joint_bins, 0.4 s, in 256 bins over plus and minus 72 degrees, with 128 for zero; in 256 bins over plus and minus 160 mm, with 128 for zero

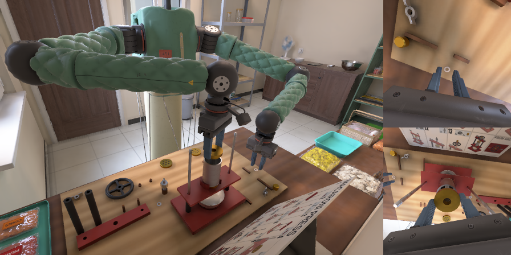R joints 88 33 -90 98 88 -89 32, 802 -69 240, 0 0 -100, 55 -84 0, 56. L joints 67 47 -85 107 71 -83 -5, 719 201 39, 0 0 -100, -91 -42 0, 26. Torso joints 728. Base. Camera 1212 -307 571, -81 33 -49, 36 93 3

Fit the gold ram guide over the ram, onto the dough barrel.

126 128 127 127 126 130 128 108 128 128 128 128 128 128 128 61 128 128 128 128
